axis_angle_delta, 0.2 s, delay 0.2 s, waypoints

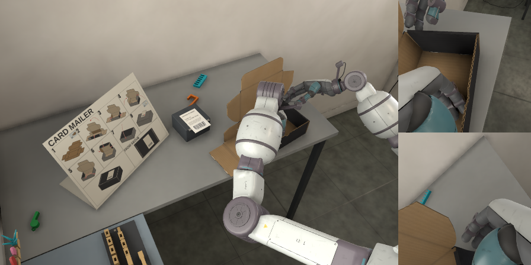R 902 -51 87, -6 95 -32, 87 -11 -49, 72, tips 21 12 154, 30 104 155, 6 104 155. L 754 111 38, -48 20 -86, -60 63 49, 57, tips 22 -17 153, 30 -95 154, 6 -92 152. Base. Camera 90 745 1081, 61 -27 -75, -41 -91 0

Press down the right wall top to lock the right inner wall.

right position: 0.8 1.9 -0.9; rotation: 0.58 -0.13 0.80 16.9; gripper: 8.8; thumb: 0.0 -0.8 0.0; index: 0.0 0.8 0.0; middle: 0.0 0.8 0.0
left position: 0.0 0.2 -0.7; rotation: 0.45 0.88 0.17 1.4; gripper: 5.9; thumb: -0.1 -0.1 0.0; index: 0.0 -0.2 0.0; middle: 0.0 -0.5 0.2
base: 0.0 0.0 0.0
